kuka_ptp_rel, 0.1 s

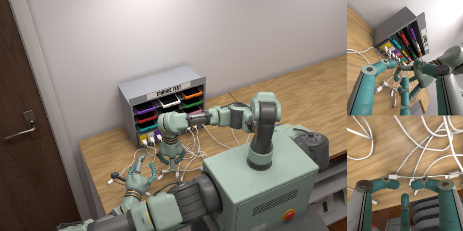R joints 71 0 -80 87 113 -122 -93, 444 92 48, -1 1 -100, -77 -64 0, 28, tips 0 -22 133, 19 11 132, -19 11 132. L joints 42 75 -91 132 -66 -46 -37, 436 211 137, 82 -58 0, 0 1 100, 44, tips 0 30 147, 26 -15 147, -26 -15 146. Torso joints 391. Base. Camera -544 495 1253, 69 -30 -66, -42 -91 -3

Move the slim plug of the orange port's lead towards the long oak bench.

R: GRIP(27.9)
L: GRIP(44.4)
